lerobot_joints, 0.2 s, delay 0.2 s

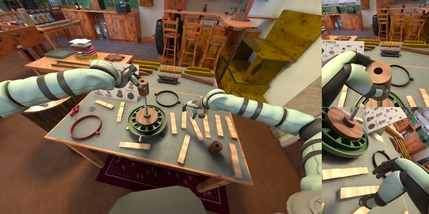R joints 52 70 -54 111 76 -58 43, 500 -218 141, 0 0 -100, 87 50 0, 57, tips 13 4 105, 20 74 105, 5 74 106. L joints 86 54 -67 109 69 -65 130, 552 29 320, 14 -66 -74, -98 -20 0, 45, tips 13 -13 104, 19 -72 107, 5 -71 105. Torso joints 249. Base. Head -7 40. Camera 128 0 616, 68 -10 -73, -12 -99 2
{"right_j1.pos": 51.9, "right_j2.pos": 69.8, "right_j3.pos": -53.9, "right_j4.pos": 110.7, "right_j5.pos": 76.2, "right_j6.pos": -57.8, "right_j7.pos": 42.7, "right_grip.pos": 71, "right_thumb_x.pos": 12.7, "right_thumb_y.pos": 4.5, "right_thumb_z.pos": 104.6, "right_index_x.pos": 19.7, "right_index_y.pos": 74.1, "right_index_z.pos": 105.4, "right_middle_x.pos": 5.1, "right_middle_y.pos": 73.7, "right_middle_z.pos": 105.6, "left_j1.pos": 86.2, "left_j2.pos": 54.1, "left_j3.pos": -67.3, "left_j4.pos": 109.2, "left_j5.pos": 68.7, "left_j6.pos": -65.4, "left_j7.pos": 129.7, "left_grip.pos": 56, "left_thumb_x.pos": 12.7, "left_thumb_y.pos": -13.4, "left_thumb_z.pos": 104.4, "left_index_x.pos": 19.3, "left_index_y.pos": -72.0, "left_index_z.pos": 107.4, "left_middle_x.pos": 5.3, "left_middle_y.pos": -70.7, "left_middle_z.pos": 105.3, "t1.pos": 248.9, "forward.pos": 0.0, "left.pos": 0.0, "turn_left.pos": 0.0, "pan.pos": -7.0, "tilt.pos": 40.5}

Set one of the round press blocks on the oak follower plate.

{"right_j1.pos": 51.9, "right_j2.pos": 69.7, "right_j3.pos": -53.9, "right_j4.pos": 110.8, "right_j5.pos": 76.2, "right_j6.pos": -57.8, "right_j7.pos": 42.8, "right_grip.pos": 70, "right_thumb_x.pos": 12.8, "right_thumb_y.pos": 4.5, "right_thumb_z.pos": 104.6, "right_index_x.pos": 19.7, "right_index_y.pos": 73.9, "right_index_z.pos": 105.4, "right_middle_x.pos": 5.1, "right_middle_y.pos": 73.8, "right_middle_z.pos": 105.7, "left_j1.pos": 85.8, "left_j2.pos": 53.3, "left_j3.pos": -67.8, "left_j4.pos": 109.2, "left_j5.pos": 67.5, "left_j6.pos": -66.0, "left_j7.pos": 130.2, "left_grip.pos": 38, "left_thumb_x.pos": 12.6, "left_thumb_y.pos": -40.6, "left_thumb_z.pos": 97.4, "left_index_x.pos": 19.0, "left_index_y.pos": -69.5, "left_index_z.pos": 107.8, "left_middle_x.pos": 4.9, "left_middle_y.pos": -48.7, "left_middle_z.pos": 99.3, "t1.pos": 248.9, "forward.pos": 0.0, "left.pos": 0.1, "turn_left.pos": 0.0, "pan.pos": -7.0, "tilt.pos": 40.5}
